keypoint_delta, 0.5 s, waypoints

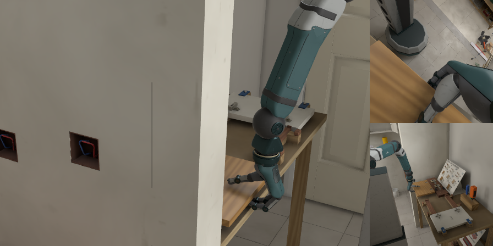R 186 808 1319, -53 80 28, 71 60 -37, 54, tips 9 -26 117, 20 43 118, 5 44 116. Base. Camera 825, 1 41 91, 100 -2 0

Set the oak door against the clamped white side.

R479488512496497500502503497t500499500i500500500m500500500 B500500500
